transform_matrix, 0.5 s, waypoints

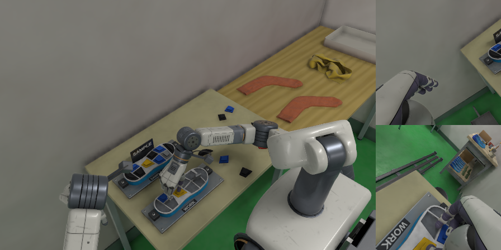R 464 63 61, 0 5 -100, -17 98 5, 17, tips 15 25 124, 15 69 126, 6 43 73, -10 40 66, -22 39 59. L 450 349 313, 0 0 -100, -100 0 0, 96, tips 15 12 123, 21 -106 124, 4 -106 125, -13 -107 122, -28 -104 102. Camera -57 443 1010, 55 -48 -68, -69 -73 -4
right matrix: -0.986 -0.167 -0.001 0.464 -0.167 0.984 0.054 0.063 -0.008 0.053 -0.999 0.061; gripper: 0.017; thumb: 0.015 0.025 0.124; index: 0.015 0.069 0.126; middle: 0.006 0.043 0.073; ring: -0.010 0.040 0.066; little: -0.022 0.039 0.059
left matrix: 0.001 -1.000 0.002 0.450 -1.000 -0.001 0.001 0.349 -0.001 -0.002 -1.000 0.313; gripper: 0.096; thumb: 0.015 0.012 0.123; index: 0.021 -0.106 0.124; middle: 0.004 -0.106 0.125; ring: -0.013 -0.107 0.122; little: -0.028 -0.104 0.102

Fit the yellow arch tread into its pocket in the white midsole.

right matrix: -0.986 -0.168 -0.007 0.462 -0.168 0.984 0.056 0.057 -0.002 0.056 -0.998 0.068; gripper: 0.028; thumb: 0.015 0.016 0.125; index: 0.015 0.075 0.126; middle: 0.006 0.044 0.074; little: -0.021 0.040 0.059
left matrix: 0.002 -1.000 0.000 0.452 -1.000 -0.002 0.001 0.350 -0.001 0.000 -1.000 0.312
